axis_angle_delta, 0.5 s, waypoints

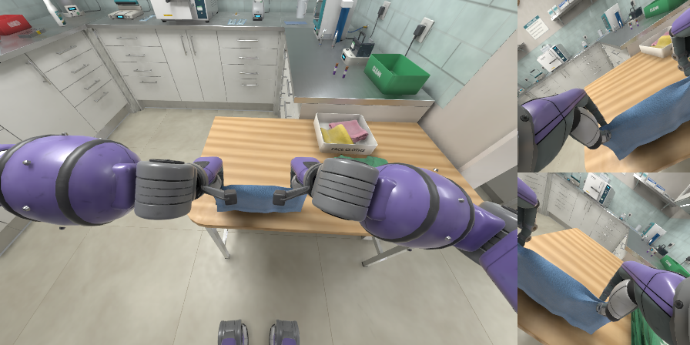R 406 -93 933, 8 3 -100, 100 0 8, 0, tips 15 38 123, 16 57 124, 7 45 63, -10 43 55. L 408 101 933, 8 -4 -100, -100 0 -8, 0, tips 15 -39 123, 16 -58 124, 7 -45 63, -10 -43 55. Base. Head 0 52. Camera 160 0 1311, 62 0 -78, 0 -100 0

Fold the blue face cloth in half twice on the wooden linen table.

right position: 1.0 0.2 -0.6; rotation: 0.10 0.99 0.01 2.3; thumb: 0.1 1.3 -0.5; index: 0.2 -1.3 -0.5; middle: 0.0 0.0 0.1; ring: 0.0 0.0 0.0
left position: 0.8 -0.1 -0.7; rotation: 0.16 0.99 0.01 2.8; thumb: 0.1 -1.1 -0.4; index: 0.2 1.0 -0.3; middle: 0.0 0.0 0.0; ring: 0.0 0.0 0.0
